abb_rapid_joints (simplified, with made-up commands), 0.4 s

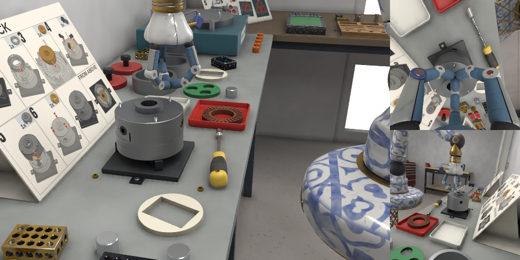R joints 31 22 32 100 -12 62 -122, 503 -42 139, 0 1 -100, -59 80 1, 4, tips 0 -10 132, 9 5 133, -9 5 132. Torso joints 450. Base. Camera 264 733 426, 21 -88 -42, -97 -24 0
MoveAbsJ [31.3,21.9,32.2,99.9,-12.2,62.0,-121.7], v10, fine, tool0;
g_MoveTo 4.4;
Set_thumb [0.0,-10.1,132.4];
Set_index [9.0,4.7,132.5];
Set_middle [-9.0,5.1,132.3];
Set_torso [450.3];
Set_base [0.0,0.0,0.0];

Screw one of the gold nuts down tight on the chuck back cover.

MoveAbsJ [33.7,23.6,34.9,101.8,-14.7,58.9,-128.0], v50, fine, tool0;
g_MoveTo 0.0;
Set_thumb [0.0,-5.2,129.2];
Set_index [2.1,0.8,127.5];
Set_middle [-3.0,1.2,127.4];
Set_base [0.0,0.1,0.0];
